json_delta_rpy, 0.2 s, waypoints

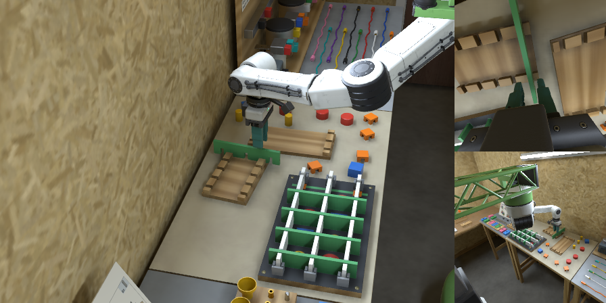R 827 135 86, 0 0 -100, -10 -100 0, 26. Base. Camera 474 1520 1081, 25 -77 -59, -96 -28 -4

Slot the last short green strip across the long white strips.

{"arm": {"position": {"x": 1.5, "y": 0.0, "z": -4.2}, "rotation": {"roll": 0.0, "pitch": -0.1, "yaw": 0.0}}, "base": {"forward": 0.0, "left": -0.1, "turn_left": 0.0}}
